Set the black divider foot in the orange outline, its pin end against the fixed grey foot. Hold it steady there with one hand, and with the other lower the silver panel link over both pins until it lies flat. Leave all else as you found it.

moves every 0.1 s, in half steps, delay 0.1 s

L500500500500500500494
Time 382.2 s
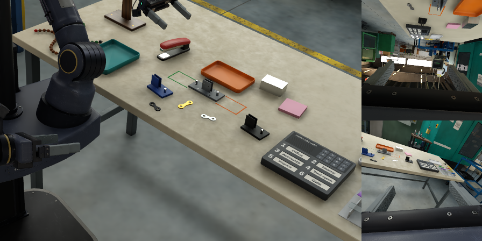C537 R460721514585518550552456427110e368660526 L524723680572529437565503576110e415684682

L503502496502500502500
L510506492505500505489
L520512481510500510500
L530520469515502515492
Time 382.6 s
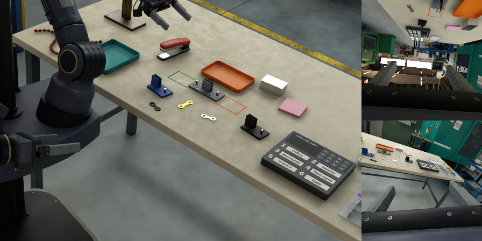C537 R460721514585518550552456427110e368660526 L526725678571534438565502576099e417681681

L540528459521502520500
L549532454524502525494
L552534451525502527500
L552536449527502528495
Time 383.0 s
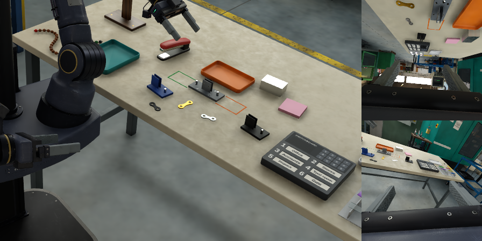C537 R461721514585518550552456427110e368660526 L536731669562555444566502575087e432670675

L552534451527500528500
L552534453525500527494
L552534453527502528500
L550532452528502526494
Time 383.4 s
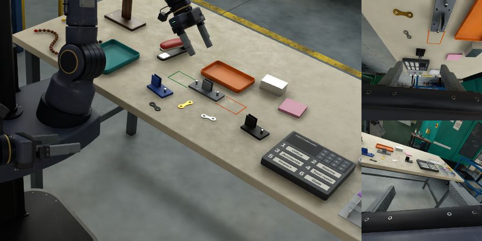C537 R461721514585518549552456427110e368660526 L547739659548577457567501575076e452659663

L549530454526502525500
L547532454525502527494
L550532452527502528500
L550530452528502526495
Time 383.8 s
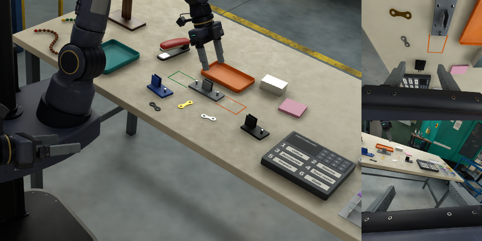C537 R461721514585518549552456427110e368660526 L556745651533590470568500574064e467656652

L550528452526502525500
L549528454525502527495
L549528454527502528500
L549528454527502528500e592546403
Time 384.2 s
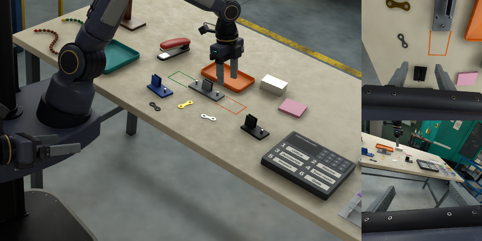C537 R461721514585518549552456427110e368660526 L568752640511599490569500573054e492661633

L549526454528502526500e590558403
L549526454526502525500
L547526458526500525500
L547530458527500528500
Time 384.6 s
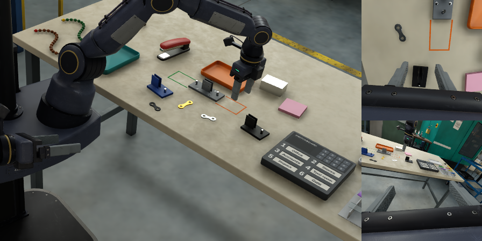C537 R461721514585518549552456427110e368660527 L579758630491599509570500572054e511675614

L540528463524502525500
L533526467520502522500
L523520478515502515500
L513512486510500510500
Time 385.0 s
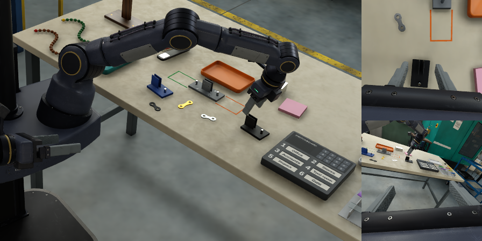C537 R461721514585518550552456427110e368660527 L587764623475594525570500571054e524694606

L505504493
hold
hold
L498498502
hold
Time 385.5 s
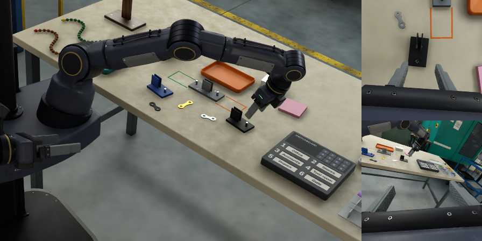C537 R461721514585518550552456427110e368660527 L588765622473593526570500571054e526698606

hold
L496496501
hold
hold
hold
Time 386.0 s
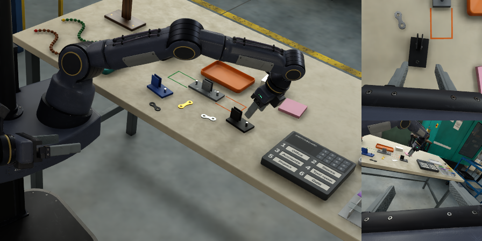C537 R461721514585518550552456427110e368660527 L587764623473593526570500571054e526697606

L493500505500502500500
L484500511
L472500519
L465502526500502500500
L458510527
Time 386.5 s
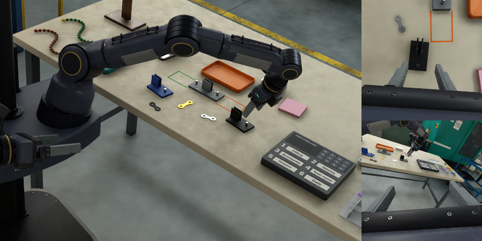C537 R461721514585518550552456427110e368660527 L584765625473593526571500570054e522691606

L461518525500502500500
L470526521
L483530513500502500482
L491530506
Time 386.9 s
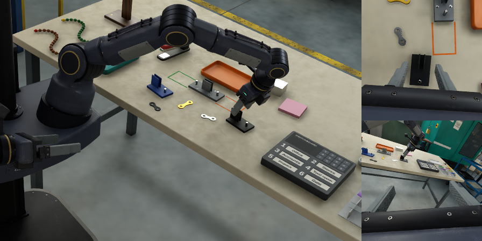C537 R461721514585518550552456427110e368660527 L577770630474593527572500569054e519688606

L496524501
L498514502
L500506500
L498502500
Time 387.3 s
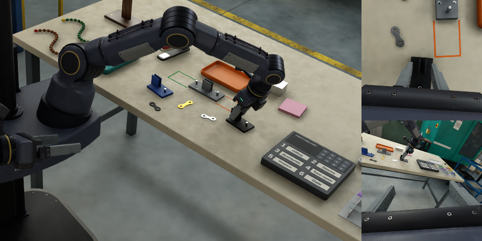C537 R461721514585518550552456427110e368660527 L576774630474593527572500569036e520689605

hold
L498498502500500500464
hold
hold
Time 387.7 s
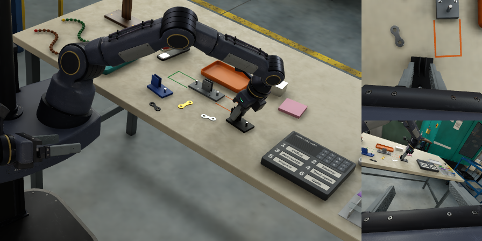C537 R461721514585518550552456427110e368660527 L576774630474593527572500569022e520689605

hold
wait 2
L498492502500504500500
L499486504500510500500
L499474506500518498500
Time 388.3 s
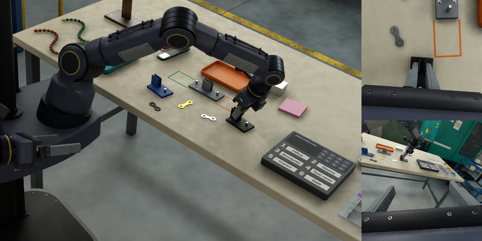C537 R461721514585518550552456427110e368660527 L576774630474593527574501568014e520688606

L500464508500526498500
L500462510500534500500
L500470510500538500500
L500480510500540500500
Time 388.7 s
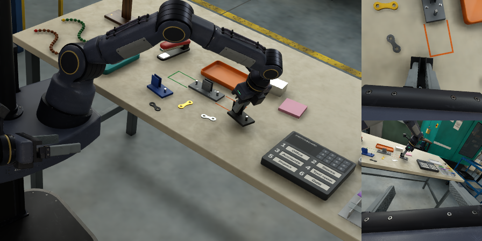C537 R461721514585518550552456427110e368660527 L577768632481593532586500551014e515682606

L502490513502538500500
L502496513502538500500
L502498511500538500500
L502496511500540500500
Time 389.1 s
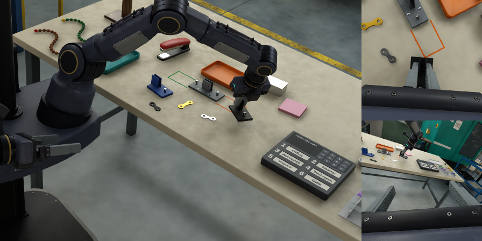C537 R461721514585518550552456427110e368660527 L577766635490592537597500525014e512678608

L502496511500540500500
L500498510500538500500
L502498511500538500500
L502496509500538500500
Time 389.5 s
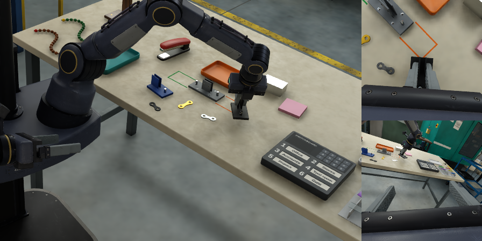C537 R461721514585518550552456427110e368660527 L578766637501592538600500497014e508674611

L500496508500540500500
L500498508500540500500
L500498510498540500500
L502498511498538500500
